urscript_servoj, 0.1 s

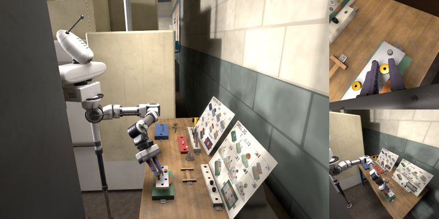R joints -32 87 88 122 128 74 -66, 730 -267 105, 58 -31 -76, -47 -88 0, 17. Torso joints 632. Camera 1011 -1083 699, -27 91 -32, 96 28 -3
servoj([-0.5586, 1.5217, 1.5395, 2.1245, 2.2381, 1.2956, -1.1481])
rq_move(216)
set_torso([0.632])

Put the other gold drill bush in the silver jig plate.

servoj([-0.5592, 1.5131, 1.5517, 2.1249, 2.2532, 1.2907, -1.1519])
rq_move(255)
